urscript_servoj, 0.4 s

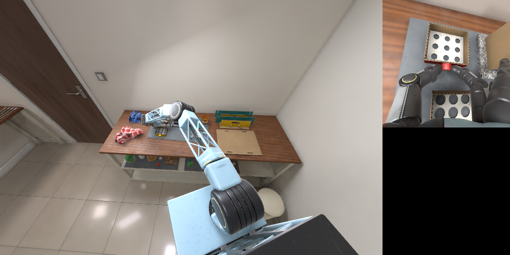R joints -2 84 38 58 81 -58 4, 994 173 817, 49 -41 -77, -42 -88 20, 17, tips 0 -21 176, 30 120 161, 0 19 178, -30 120 161. Torso joints 630. Camera 15 178 1780, 63 -22 -74, -32 -95 0
servoj([-0.0374, 1.4646, 0.6694, 1.0175, 1.4096, -1.0174, 0.0674])
rq_move(226)
set_thumb([0.000, -0.021, 0.176])
set_index([0.030, 0.120, 0.161])
set_middle([0.000, 0.019, 0.178])
set_ring([-0.030, 0.120, 0.161])
set_torso([0.630])

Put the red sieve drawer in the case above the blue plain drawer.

servoj([0.0072, 1.3434, 0.6971, 1.2135, 1.4390, -1.0568, 0.1299])
rq_move(252)
set_thumb([0.000, -0.009, 0.171])
set_index([0.030, 0.108, 0.170])
set_middle([0.000, 0.000, 0.170])
set_ring([-0.030, 0.108, 0.170])
